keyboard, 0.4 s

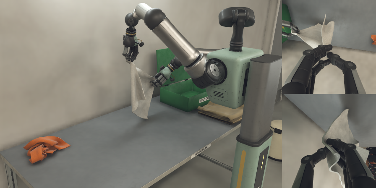R 95 580 1843, -74 66 -13, 32 18 -93, 0, tips 0 -5 143, 23 2 143, 0 12 147, -23 3 144. L -63 363 1635, -6 98 21, -69 11 -71, 0, tips 0 4 142, 23 -1 143, 0 -14 148, -23 0 143. Base. Camera 814, 1 34 94, 100 -2 0

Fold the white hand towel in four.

R> d13 r16 w5 i3 q5 l9 index 0 -1 0 middle 0 -1 0 ring 0 -1 0 L> a13 f25 s11 k1 l3 x1
